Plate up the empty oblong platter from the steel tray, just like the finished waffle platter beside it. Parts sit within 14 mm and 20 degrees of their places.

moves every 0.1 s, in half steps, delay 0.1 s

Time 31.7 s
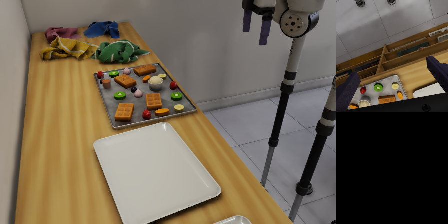C533 R568578477500600500520500402110e550535565

hold
B505502500
B517506500
B533511500
B544514500
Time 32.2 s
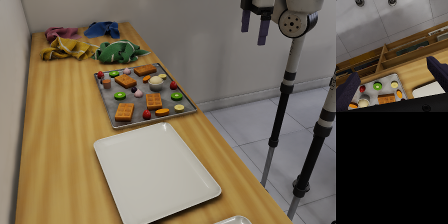C533 R565577476500600500520500402110e548535564

B546515499
B540513499
B526509500
hold
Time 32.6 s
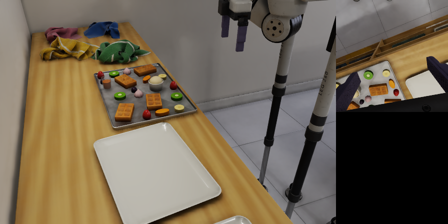C533 R547578466501600500520500402110e532535555

hold
hold
hold
hold
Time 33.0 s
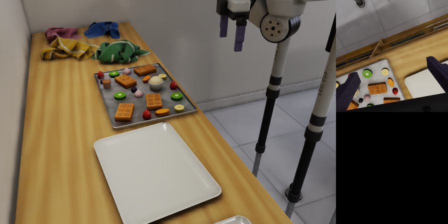C533 R547578466500600500520500402110e530535553

hold
hold
R490508503500500500484
R478518507
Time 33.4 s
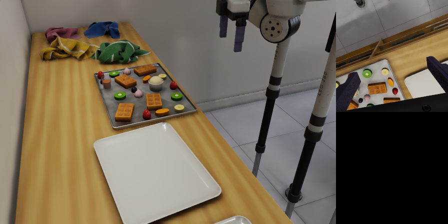C533 R547578466500600500520500402110e530535553

R458532514500502500500
R439546521500504500500
R423560526
R415566530
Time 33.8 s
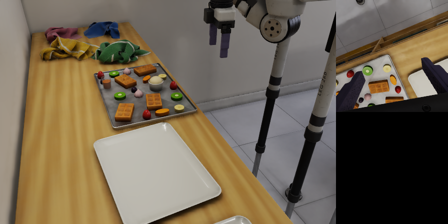C533 R537586469501600500519500402094e529541557

R412570531499502502500e506550533
R412570531500504503500e505546531
R413570529e503546524
R415572530
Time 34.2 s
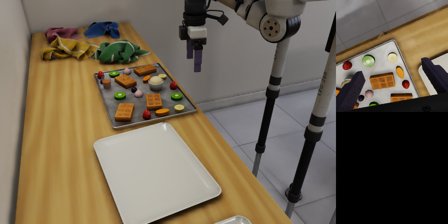C533 R519600475501600500517500401094e530552564

R415574530500502500500
R416574529499504502500
R417576527500504503500
R420578527
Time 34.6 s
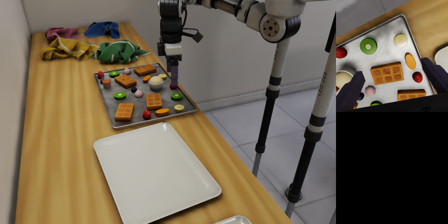C533 R502615481501600500515499401094e530562567

R428576522500502500500
R440568519499504502500
R461552514
R480534508
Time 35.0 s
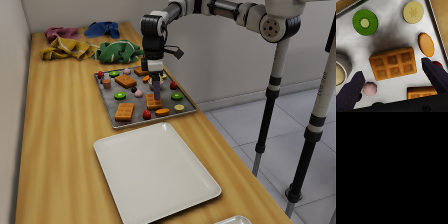C533 R488630486500600500513500401094e528570568

R492518501
hold
hold
hold
hold
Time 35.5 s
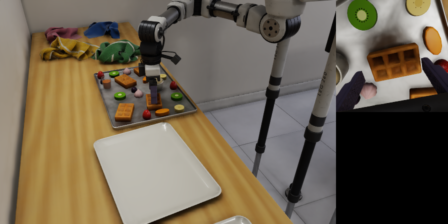C533 R487633486500600500513500401094e528573568

R501506496
R501514491
R501526491
R502532494500500500497
R501526496
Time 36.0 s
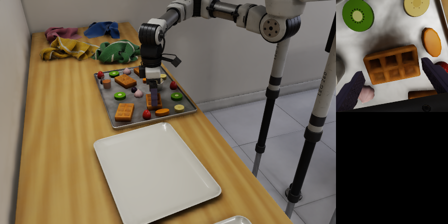C533 R487636485500600500513500401094e527574567

R501516498
R500506500500500500497
hold
R500500500500500500497
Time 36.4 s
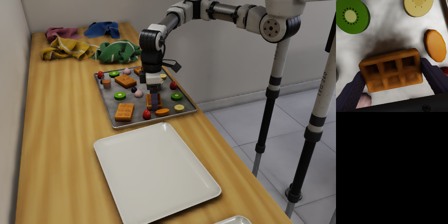C533 R487640485500600500513500401088e527576566

hold
hold
R500500500500500500497
hold
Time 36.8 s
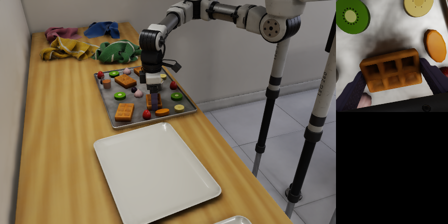C533 R487640485500600500513500401085e527576566

hold
R500500500500500500497
hold
hold
hold
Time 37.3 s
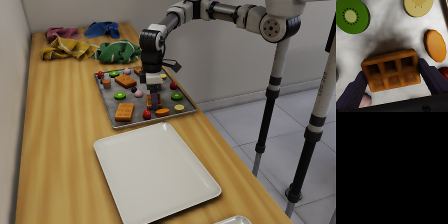C533 R487640485500600500513500401081e527576566

R500500500500500500497
R500500500500500500496
hold
hold
hold
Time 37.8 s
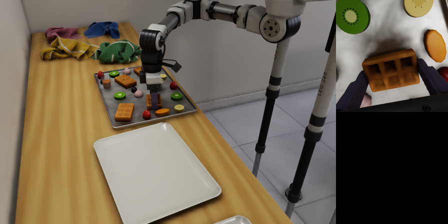C533 R487640485500600500513500401078e527576566

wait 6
R500488500
R500472497
R497448483500498500500
R495432465500496500500
R493434434500494500500
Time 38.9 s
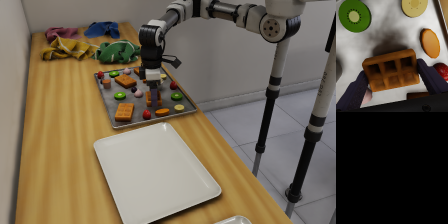C533 R487634484500600500513500401078e526573566

R490448407501490498500
R488466389501488498500
R487480383500490500500
R487492383499490502500
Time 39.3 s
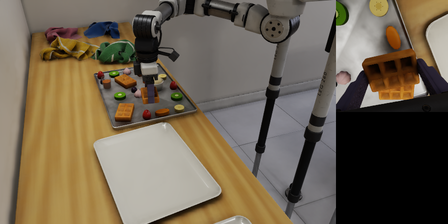C533 R485623467501600500519500402078e517567551

R489500384500490500500
R490508383500488500500
R488512381500488500500
R487516383499490502500
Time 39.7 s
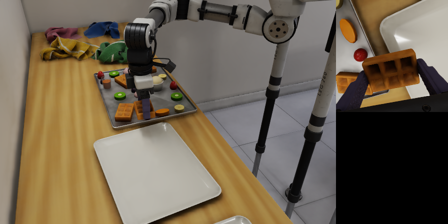C533 R482623439501600500528500404078e507567523

R486520385499490502500
R488524386499490502500
R488528389499490502500
R490534397500488500500
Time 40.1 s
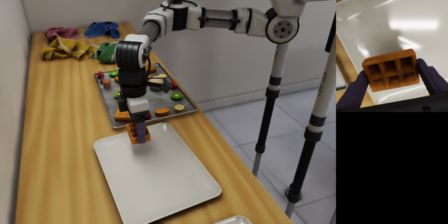C533 R479626418501600500534500406078e505569505

R489534411500488500500
R493532441499492502500
R495526469499494502500
R495514489
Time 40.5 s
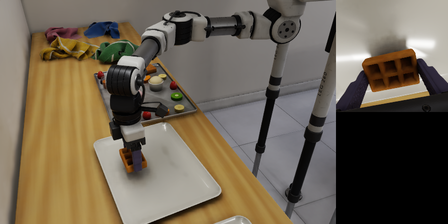C533 R478633400501600500541500409078e508573485

R498504496
hold
hold
R500512497
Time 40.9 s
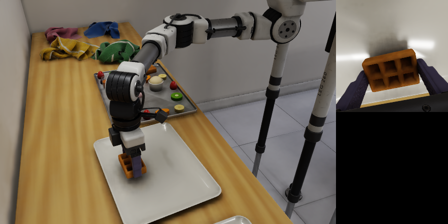C533 R477634399500600500542500409078e508574484

R502524494
R502524494
R501516498500502500515
R499506502
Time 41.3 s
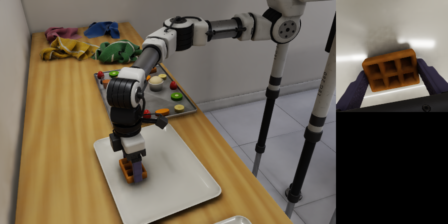C533 R477638397500600500542500409078e508576483

hold
hold
hold
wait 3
R500492500
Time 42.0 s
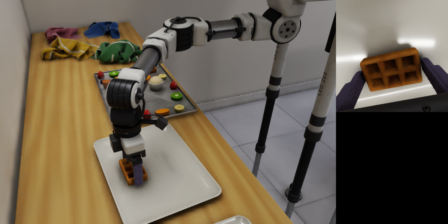C533 R477639398500600500541500409093e508576483

R500482500
R500466500500508500500
R501454506500516500500
R505448521500526500500
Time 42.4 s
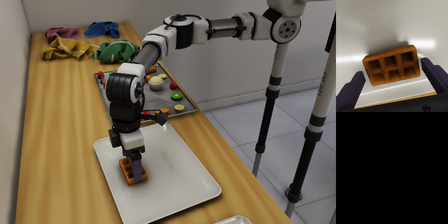C533 R477634398500600500538500407093e508574483

R509448536500534500500
R511458550500538500500
R513468558500540500500
R517478563500540500500e490490569
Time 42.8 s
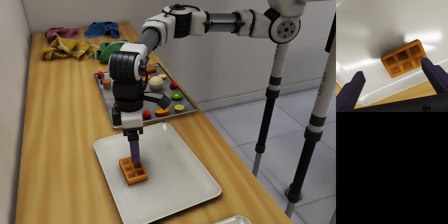C533 R479624406500600500515500401093e507568491

R515482565500538500465
R516486568500538500500
R516490568500538500500
R516494568500538500500
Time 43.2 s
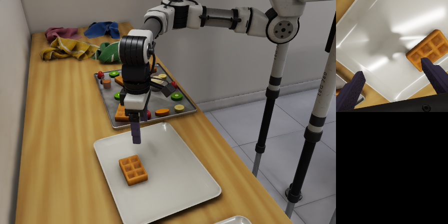C533 R483621420499600500487500401093e506566506

R516498568501538498500
R517500566501540498500
R517502566501540498500
R516504568500538500500
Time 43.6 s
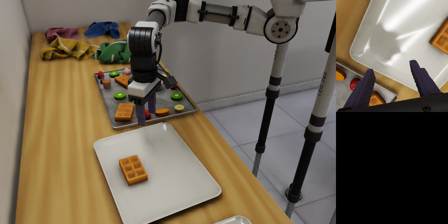C533 R486621433500600500460500408058e507564520

R516506568500538500500
R516508568500538500500
R516510568500538500500
R514514566500538500500
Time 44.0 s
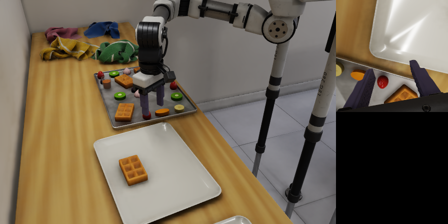C533 R490622449499600500434500425058e511563537

R515518565500538500500
R517522563501538498500
R516528560501538498500
R513532551500540500500
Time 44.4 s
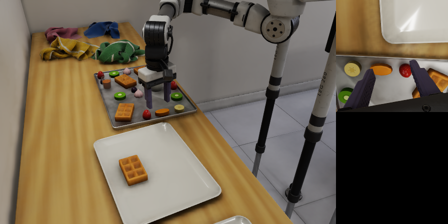C533 R493626461500600500418500443058e515564547

R508536540500538500500
R504530525500530500500
R502522511500522500500
R502512501500512500500
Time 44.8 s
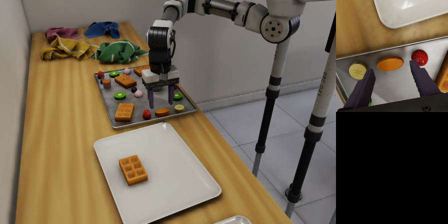C533 R495632468500600500406500465058e519566555

hold
hold
hold
R502508501
R502518504
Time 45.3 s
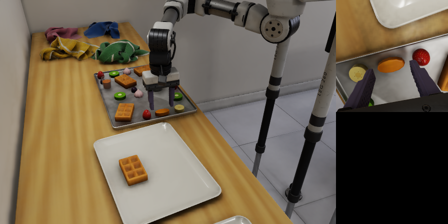C533 R495634468500600500405500468058e519567555

R504530505
R503534502
R502528501
R500516500
